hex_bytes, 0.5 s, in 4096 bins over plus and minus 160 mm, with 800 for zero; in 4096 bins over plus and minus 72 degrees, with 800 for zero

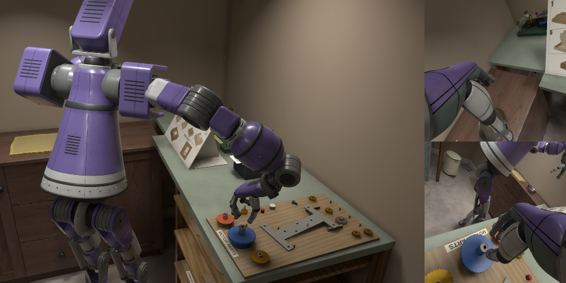R 123 624 884, -3 100 3, -83 -4 56, 27, tips 14 26 125, 24 68 125, 6 68 125, -10 40 66. L -434 480 1666, 0 100 0, -25 0 -97, 96, tips 15 12 123, 21 -106 124, 4 -106 125, -13 -107 122. Base. Camera 725, 2 39 92, 100 -4 0

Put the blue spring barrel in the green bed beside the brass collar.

81A7EF81580580A809B90800800800800800800800800800800800800800800800800800800000800800800800800800800800800800800800800800800
